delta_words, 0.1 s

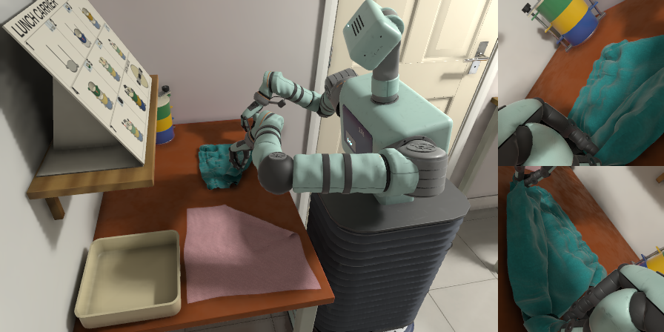R 10 692 1166, 0 100 0, -91 0 -41, 0, tips 14 31 106, 18 42 106, 4 41 107. L -25 693 944, 0 100 0, 96 0 -28, 0, tips 13 -31 105, 18 -43 105, 4 -41 107. Base. Camera 753, 1 59 80, 100 -1 0

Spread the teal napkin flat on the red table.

R left 1 up 9 ccw 2t500511497i499494498m500495497 L right 1 up 10 near 2 tipaway 0t500491497i500505499m500505497 B500500500
